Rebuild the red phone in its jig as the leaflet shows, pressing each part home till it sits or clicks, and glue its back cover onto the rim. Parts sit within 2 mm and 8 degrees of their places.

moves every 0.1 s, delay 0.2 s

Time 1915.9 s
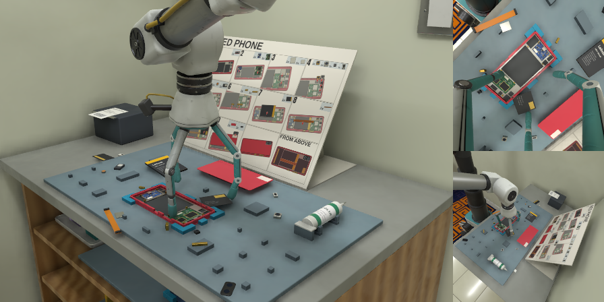C520 R487596446496599510547493588124t500431700i559534700m440534699e515485359

hold
R499498499501502499500t500499499
R498501500
R498505500
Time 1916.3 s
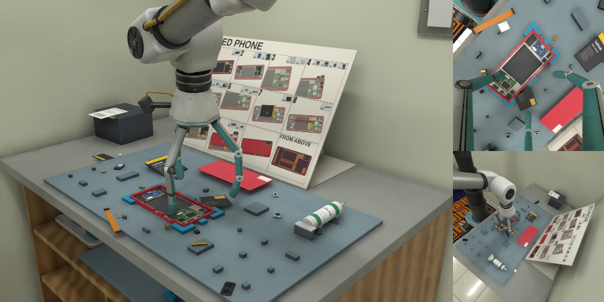C520 R488594446498599512551491586123t500433700i559534700m440534699e515485356

R498509500500499501500
R497509500500497501500
R496507501500494501500
R496506501
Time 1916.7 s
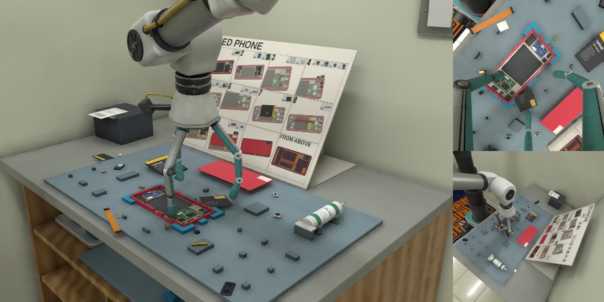C520 R488595446497599512551491585124t500431699i559534700m440534699e515485357

hold
Rt500501501
hold
hold
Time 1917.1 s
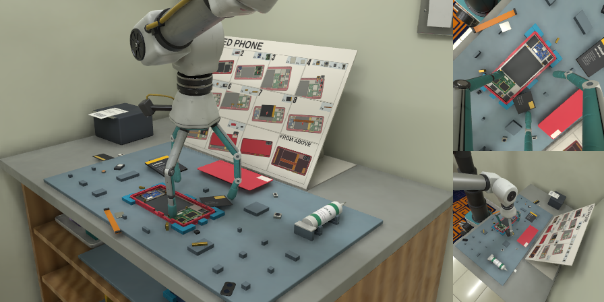C520 R487596446495599511547493588124t500431699i559534700m440534699e515485358

hold
hold
hold
hold
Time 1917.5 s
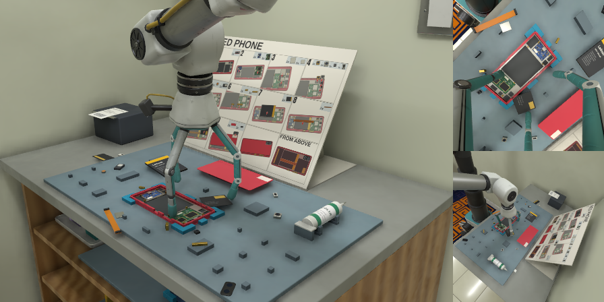C520 R487596446495599510547493588124t500432699i559534700m440534699e515485358

Rt500500501
hold
hold
hold
